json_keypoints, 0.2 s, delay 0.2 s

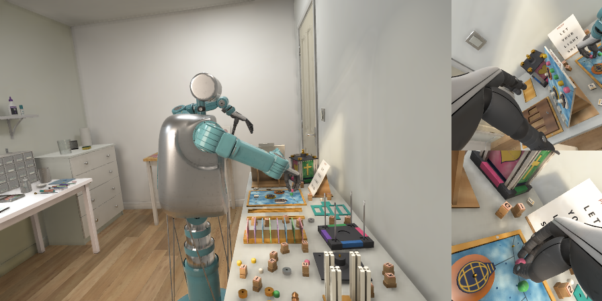R 537 98 32, -2 -1 -100, 98 17 -2, 10, tips 15 32 125, 21 58 125, 4 57 126. L 360 400 333, 0 0 -100, -99 17 0, 96, tips 15 12 123, 21 -106 124, 4 -106 125. Base. Camera -67 -1191 507, 19 97 -17, 98 -21 -8
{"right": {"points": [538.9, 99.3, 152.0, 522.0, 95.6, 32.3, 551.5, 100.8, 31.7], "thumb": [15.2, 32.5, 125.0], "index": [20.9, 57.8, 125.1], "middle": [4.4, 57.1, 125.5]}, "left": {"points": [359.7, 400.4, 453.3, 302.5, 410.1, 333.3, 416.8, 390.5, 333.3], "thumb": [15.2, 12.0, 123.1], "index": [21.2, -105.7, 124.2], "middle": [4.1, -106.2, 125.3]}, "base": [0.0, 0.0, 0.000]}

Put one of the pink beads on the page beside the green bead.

{"right": {"points": [538.4, 99.4, 145.1, 526.3, 96.6, 25.4, 546.0, 100.1, 25.0], "thumb": [15.2, 36.0, 124.2], "index": [20.8, 56.2, 124.6], "middle": [4.5, 55.3, 124.9]}, "left": {"points": [359.7, 400.4, 453.6, 302.5, 410.1, 333.6, 416.8, 390.5, 333.6]}}
